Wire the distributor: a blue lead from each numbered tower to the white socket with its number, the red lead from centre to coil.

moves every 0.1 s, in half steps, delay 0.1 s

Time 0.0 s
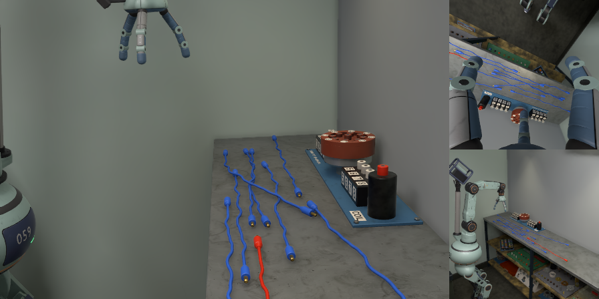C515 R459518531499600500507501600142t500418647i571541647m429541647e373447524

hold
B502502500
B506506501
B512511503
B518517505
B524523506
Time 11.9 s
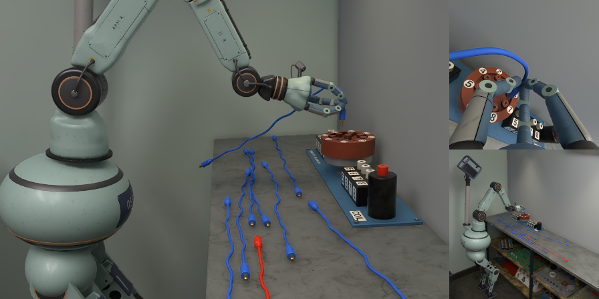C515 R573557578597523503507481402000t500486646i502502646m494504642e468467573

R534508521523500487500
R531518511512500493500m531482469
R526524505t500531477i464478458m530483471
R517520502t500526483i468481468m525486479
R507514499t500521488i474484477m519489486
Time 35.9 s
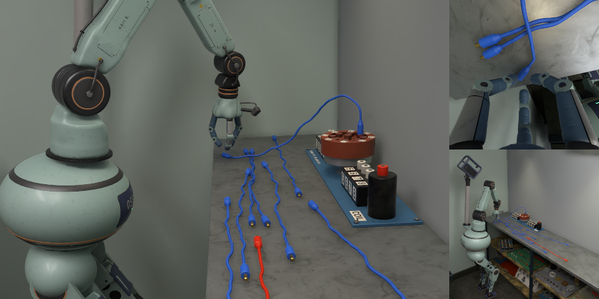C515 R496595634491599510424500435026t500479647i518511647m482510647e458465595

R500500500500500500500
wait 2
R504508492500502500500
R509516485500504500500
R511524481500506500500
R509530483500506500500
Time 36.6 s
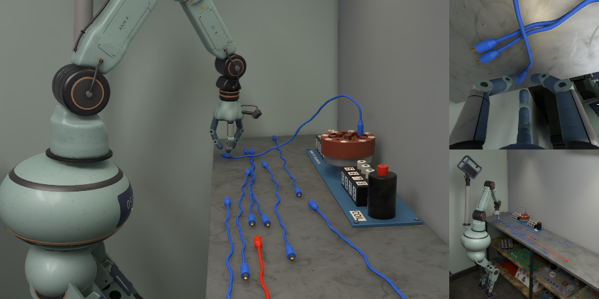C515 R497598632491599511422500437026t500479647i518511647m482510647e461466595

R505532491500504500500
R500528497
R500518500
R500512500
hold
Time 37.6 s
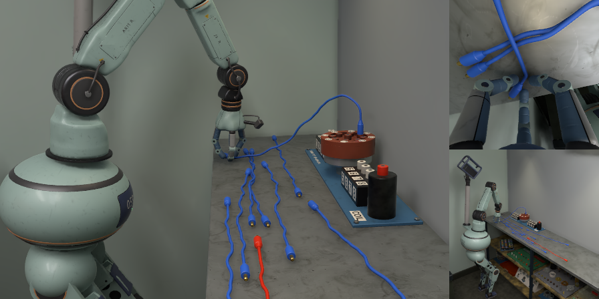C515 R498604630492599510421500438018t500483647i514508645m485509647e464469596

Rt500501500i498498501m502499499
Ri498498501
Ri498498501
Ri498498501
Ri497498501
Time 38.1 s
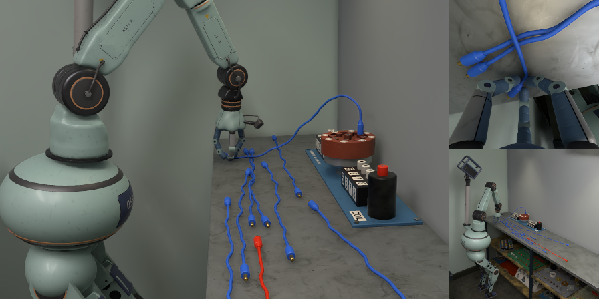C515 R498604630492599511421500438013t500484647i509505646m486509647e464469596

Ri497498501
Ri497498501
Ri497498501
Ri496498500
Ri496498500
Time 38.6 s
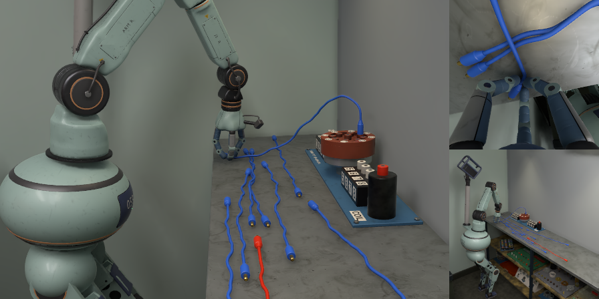C515 R498604630492599511421500438010t500483647i505503647m486509647e464469596

R498506501500500500500t500507497i492496495m509495496
Rt500521489i477487481m525485483
Rt500532479i466480463m535479468
Rt500534476i463478457m533480466
Rm531481469
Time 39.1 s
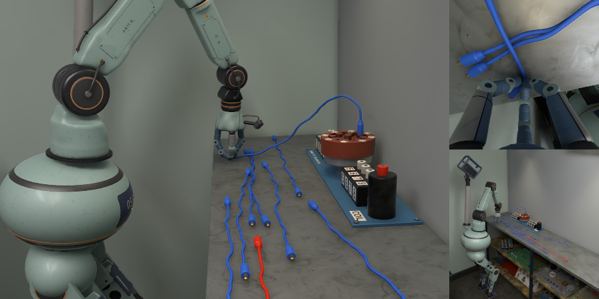C515 R498604630492599511421500438000t500486646i504502646m495504642e464469596

Rm530482469
hold
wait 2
R500498503
R500488503
R503468500502498499500t500531478i464479461m528483472
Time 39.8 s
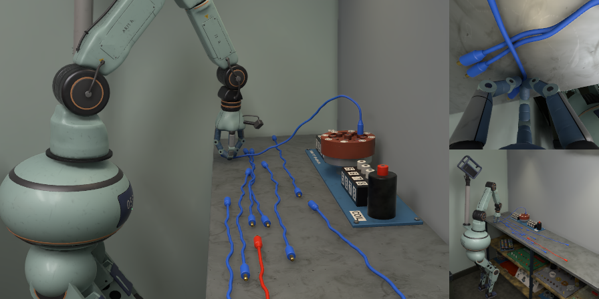C515 R498603631492599511421500438000t500486646i504502646m495504642e463468596

R509454498503496495500t500526484i469482470m523486480
R520446497507490487500t500520488i475485478m517489487
R533442497510482477500t500516492i480488485m512492492
R552442495512472463500
R565442492511466453500
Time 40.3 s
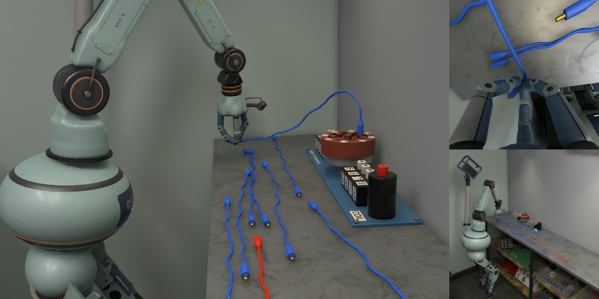C515 R506589630507598518432518429001t500486646i504502646m494504643e454460589

R572444492508464445500i480488484
R571452493504466446500t500518490i478487482m515491489
R556464497500476457500
R540478496497484470500i478487483m514491490
R532484498499488476500t500517491i480488484m513492491
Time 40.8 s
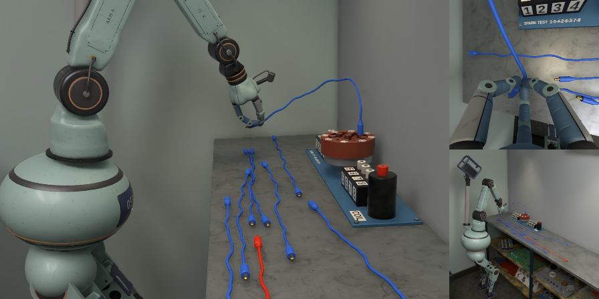C515 R523577629541587526466541415001t500486646i504503646m494504643e448456584

R530486497497488477500
R532484495496488475500
R545480496493486465500
R559476494487486454500
R566476494482486451500t500518490i478487482m515490489
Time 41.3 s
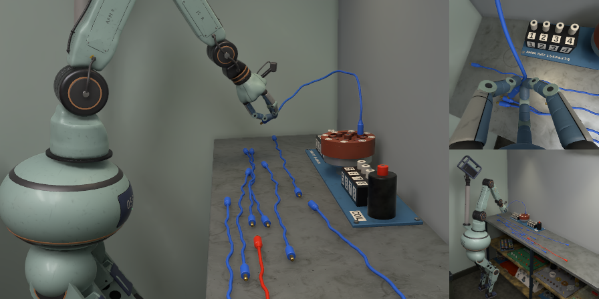C515 R535572628562574528491542410001t500486646i504503646m494504643e450457584

R569478494479486448500t500522487i474484477m519488485
R572482495478490446500t500525484i470482472m522486481
R570486496477494447500t500528482i467481467m526484477
R569490497475496448500t500531479i465479462m528483473
R569494497475500448500t500533475i462478456m531481468
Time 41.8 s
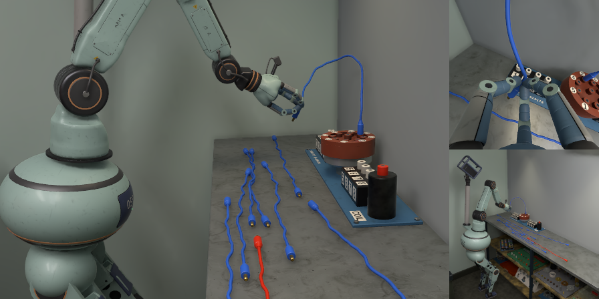C515 R555566626588543521515518403000t500486646i504503646m495504642e461465590

R566500497477504452500
R563508499480504458500t500533476
R555516503485504468500i462478457
R545520503492504481500
R535524503495502491500
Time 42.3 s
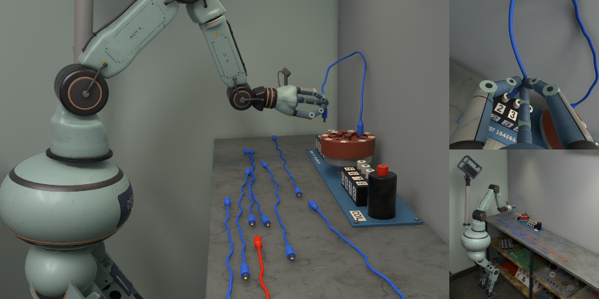C515 R571568625598516514514497401000t500486646i504503646m495504642e476480597

R528526503t500529481i466480465m526484476
R517520502t500523486i471483474m521487483
R507512502t500518490i478487482m514491490
R501506502t500516491i480488484m512492491
Rm513492491
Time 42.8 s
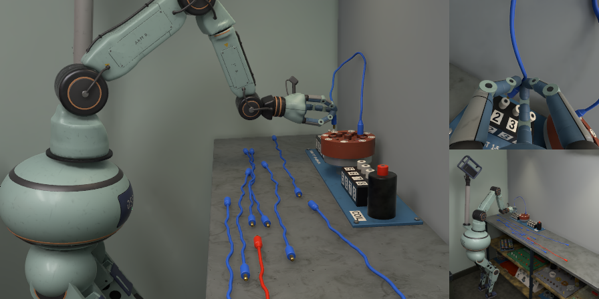C515 R576573626598514513514496401001t500486646i504503646m494504643e479486598

hold
hold
hold
R498500501497500505500
R496500501493500511500
R496504501
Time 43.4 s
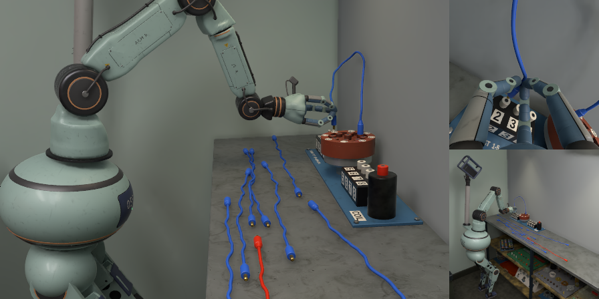C515 R575573626598517513514495401001t500486646i504503646m494504643e478484598

R500508500498500504500
R506512501
R509512498
R504512499
R500510500
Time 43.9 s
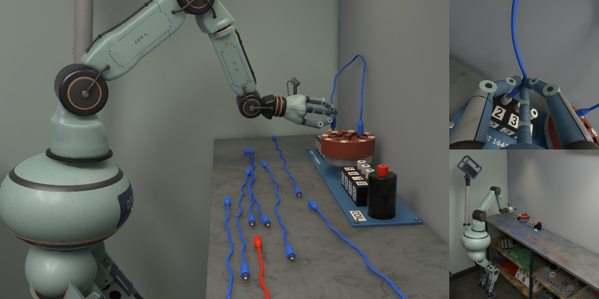C515 R576576626597520513514493401001t500486646i504503646m494504643e479486598

R498512501
R500512500
R500510500t500520489i476485480m517489488
Rt500523486i472483475m521487484
Rt500526483i469481470m524485479
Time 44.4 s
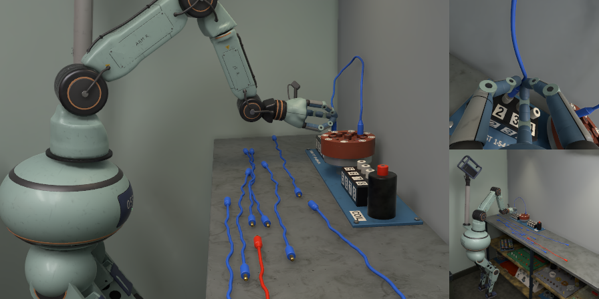C515 R576577626597520513514494401001t500486646i504503646m494504643e480487598

Rt500529480i466480464m527483475
Rt500532477i463478459m530482470
R500506500t500533475i462478456m531481468
R500518500t500533476
R500532500i462478457
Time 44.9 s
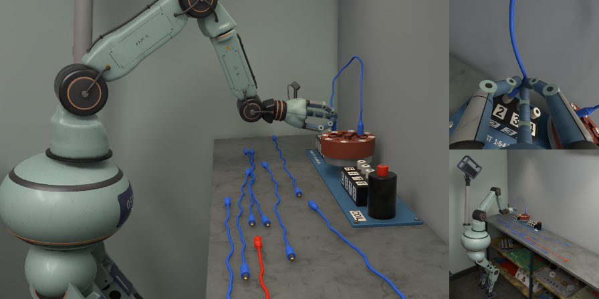C515 R576578626597519513514494401000t500486646i504503646m495504642e481488599

R499542498t500530479i465479462m527483473
R499544498t500527483i468481469m524485479
R499544498t500526483m523485479
R499538498t500527482i468481468m524484478
R499520498t500528482i466480467
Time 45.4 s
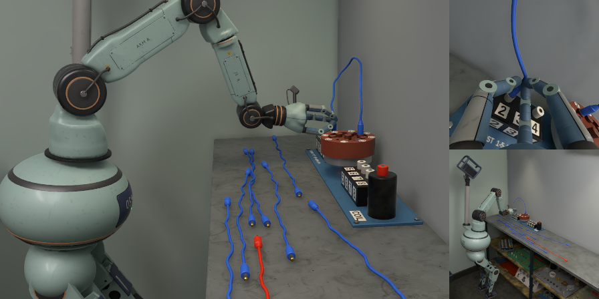C515 R576580626598517513514494401001t500486646i504503646m496505642e483491600

R499506498t500529481i466480465m525483476
R499504498t500529480i465480464m526482475
R500504500t500529481i466480465m525483476
Rt500525484i469482471m522485481
Rt500522488i473484477m518488486
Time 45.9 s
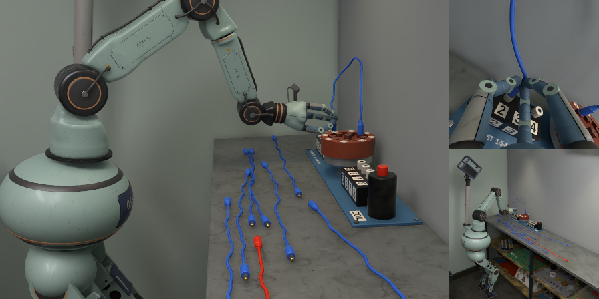C515 R576579626597520513514494401001t500486646i504502646m495504642e481489599

Rt500519489i476486480m516489488
R499504498t500514493i484490487m509493493
R499502498t500503497i500500496m497500500
R500502500t500495500i512507500m488505504
R499502498t500493500i514508500m488505504
R490498497t500493501i515507501m490505503
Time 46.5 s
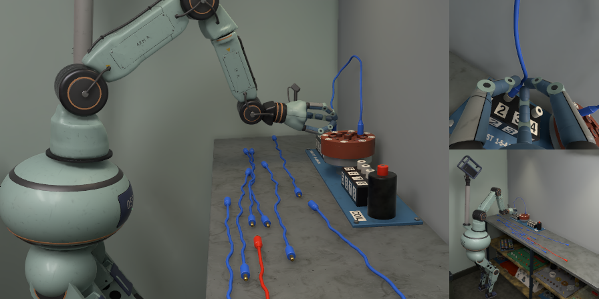C515 R576579626597520513514494401016t500482646i512508645m487508645e481488599

R482494496t500497501i507503501m494503502
R467488490502500503500i502500501m498501501
R455486482505502506500t500501500
R456488466508504514500
R463492450510508523500i499500500
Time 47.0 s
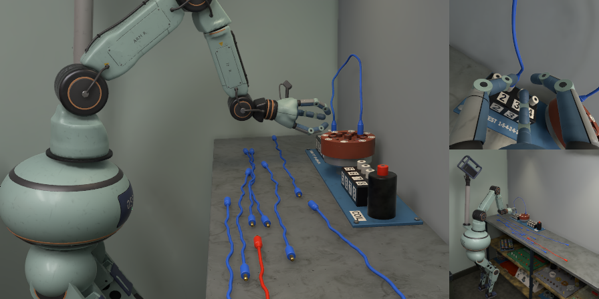C515 R566577621596525512513498401026t500479647i518510647m482510647e476481596

R474496431515512532500
R482500418522516538500
R485500410525520542500
R487500409525524542500
R487502409524526540500
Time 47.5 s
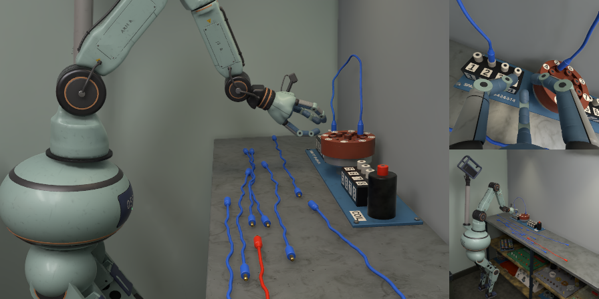C515 R560577599584554506494520402026t500479647i518510647m482510647e467467583

R487502409525528539500
R488502410524528537500
R488502410521530537500
R487504411520530535500
R489502415521530534500
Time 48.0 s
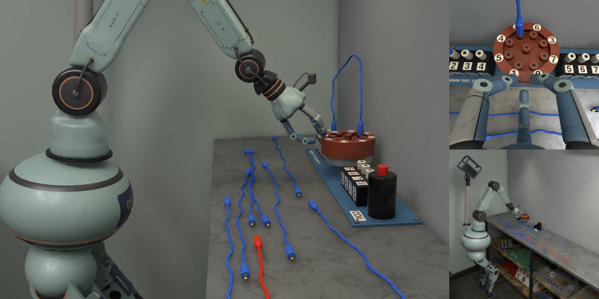C515 R556578575562578501459533415026t500479647i518510647m482510647e461462572

R488504410521534534500
R487506406520536535500
R486506404518536536500
R487504406518536536500
R486504407518536536500
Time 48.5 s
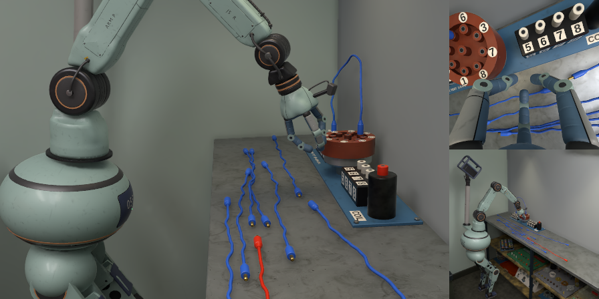C515 R551579550534594502425529441026t500479647i518510647m482510647e464465562

R487506406517538535500
R489506407516538536500
R488506410514536535500
R489512425512530529500
R492518438508524524500
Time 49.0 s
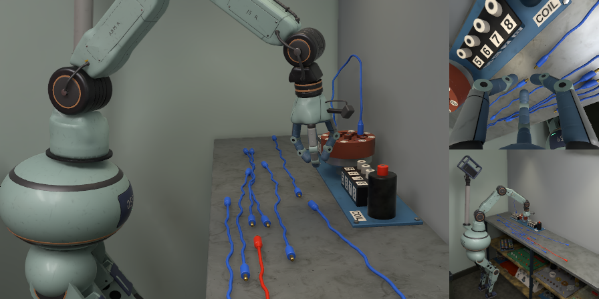C515 R546581526506599511404508473026t500479647i518510647m482510647e473475549

R494528457506518518500
R496532475503510510500
R499528488501504504500
R500520497
R500510500
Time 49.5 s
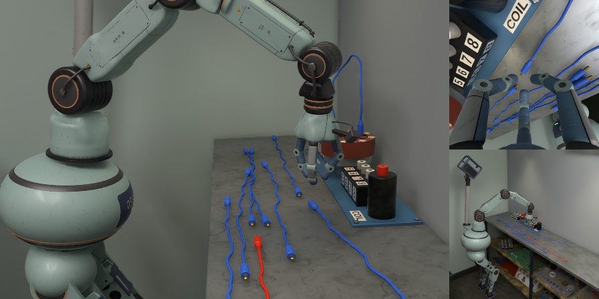C515 R545588520497599514402500482026t500479647i518510647m482510647e478483543

hold
hold
R499510496
R500520490
R498534481500498500500
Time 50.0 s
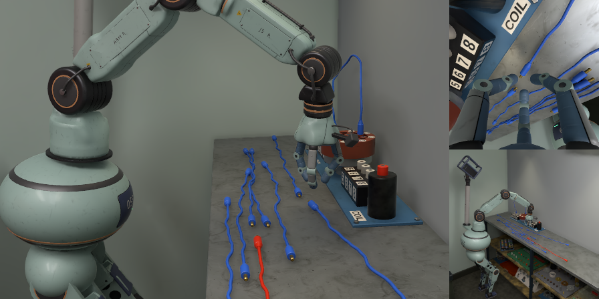C515 R545591519498599514402500482026t500479647i518510647m482510647e479484542

R497544477
R498548481500498500500
R497546490
R499536496
R499526498
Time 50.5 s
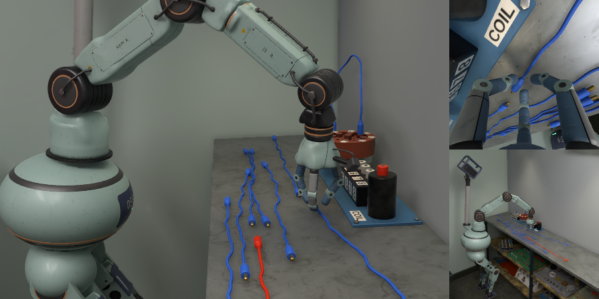C515 R544602515497599514402500481026t500479647i518510647m482510647e482491539

R498518501
R498512501
hold
hold
hold
Rt500505500i498499501m505497500
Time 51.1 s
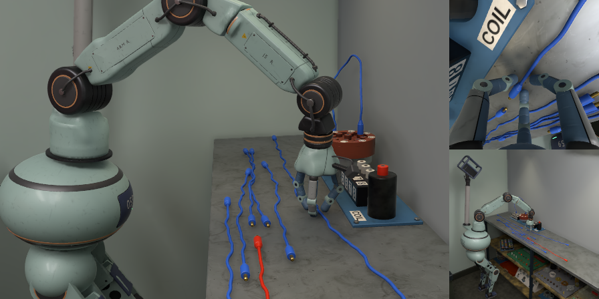C515 R544604514497599513402500481024t500479647i516510645m482510647e483492539

hold
Rt500505500i498499501m505497499
Rt500505500i498499501m506497499
Rt500499500i498499501m501499499
Rt500499500i498498501
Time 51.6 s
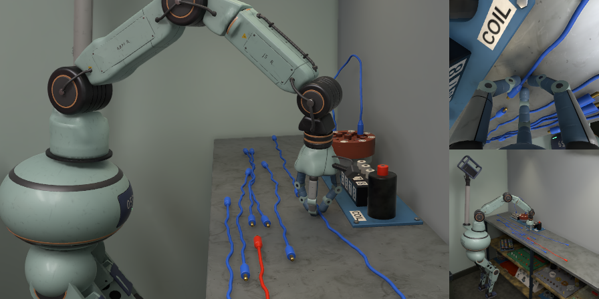C515 R544604514498599513402500481013t500485647i512508646m488508647e483492539

Ri498498501
Ri498498501
Ri497498501
Ri497498501
Ri497498501
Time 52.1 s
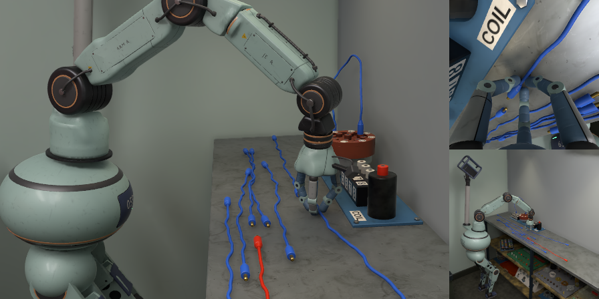C515 R544604514498599513402500481011t500484647i508505646m487508646e483492539

Ri496498500
Ri496498500
Ri496498500
Ri496497500
Ri496497500
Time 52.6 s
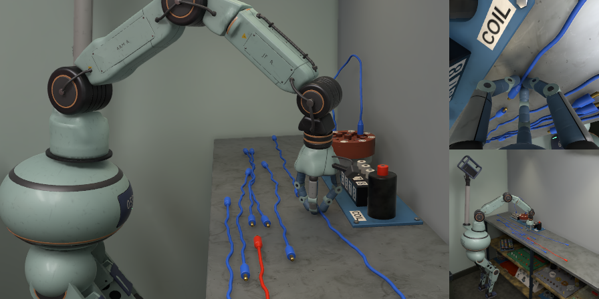C515 R544604514498599513402500481009t500483647i504503647m487508646e483492539

Rt500508496i492495494m508495496
Rt500522488i476486479m525486483
Rt500533478i465480461m535480468
Rt500534476i463478456m534480465
Rm532481467
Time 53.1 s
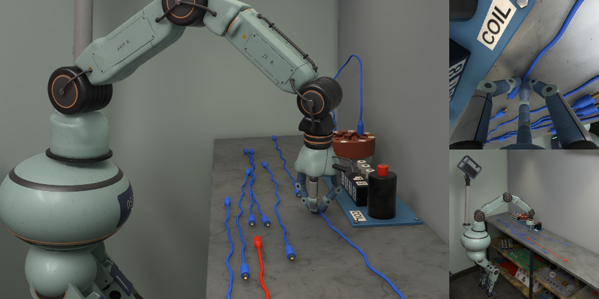C515 R544605514498599513402500481000t500486646i502502646m494504642e483492539

Rm532482468
hold
hold
R501496502
R500486503
R495472506500498500500t500531478i465479460m530483471
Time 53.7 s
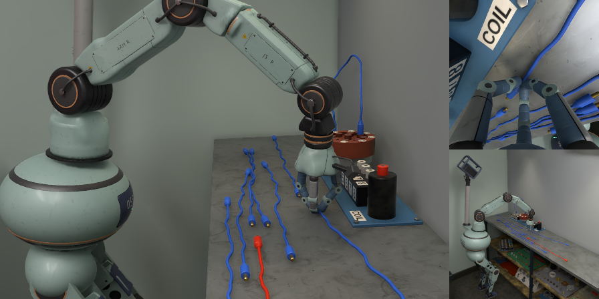C515 R544603515497599514402500481000t500486646i502502646m494503642e482491539

R486462511500496500500t500526483i470481469m525486479
R471458525501494502500t500520488i475485478m519489486
R454456541500490503500t500516492i481488484m513492491
R436460558500486503500t500518491i479487482m516491490
R425466569501484502500m516491489
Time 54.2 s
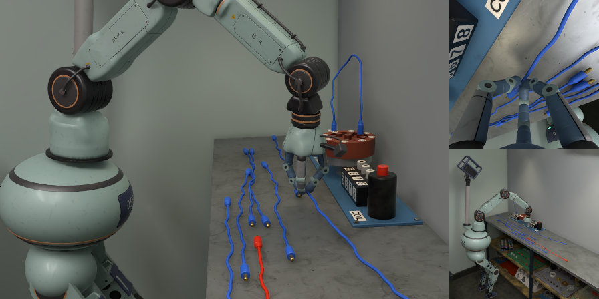C515 R534593524495599513404499473001t500486646i502503646m493504643e474478545

R421470572501482502500t500521488i475484477m520489485
R423472570501482502500t500498501i501499501m499501504
R425472573500482500500
R429472581500484500500i501499500
R435472589501486502500m504498500
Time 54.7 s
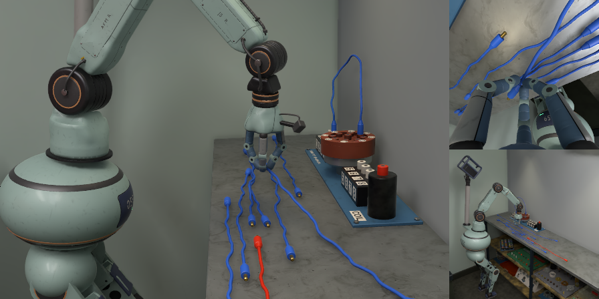C515 R514585545494599512409500458006t500483647i504503648m490506647e459461558

R443474593501488502500m506497499
R450476595501488502500m506496499
R457478594501488502500m507496499
R464478600501488502500m507496498
R472478601501486502500t500509496i489494494m512493493
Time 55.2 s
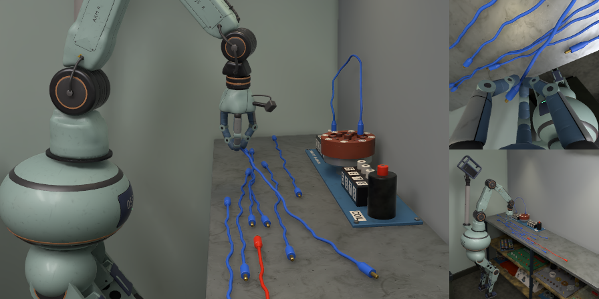C515 R501578571492599511415499448005t500482648i506503648m493504649e445453568

R486476605503482500500t500523488i473485479m528484477
R498476605503480498500t500534477i462479460m539478458
R516478586503482490500t500536474i459478453m540477453
R531478562504482482500
R549478533503480468500m539477454
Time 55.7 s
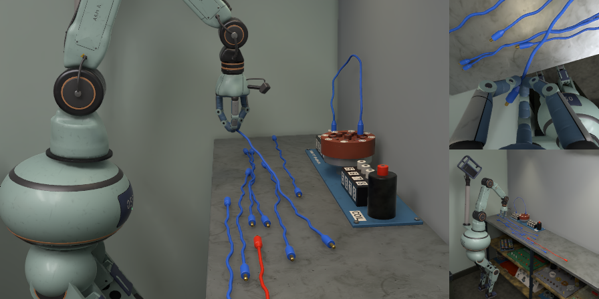C515 R503572595498599511425505434001t500485646i505502647m496503647e441452574

R563480506503478455500
R576482487499478447500
R583482476494478444500
R583484473490476442500
R581484470487478444500
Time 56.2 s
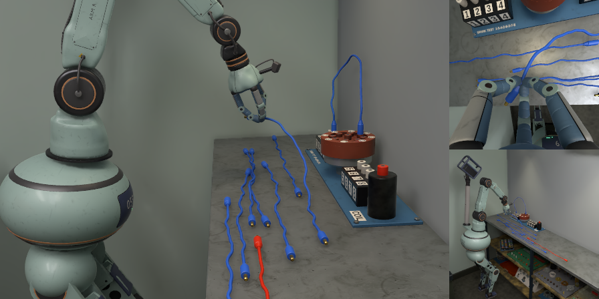C515 R524567592541590511451532419001t500485646i505502647m496502647e436450573

R573486473486480453500
R562490479485484461500
R566488477482486461500
R576486471478484456500
R582486469475484451500
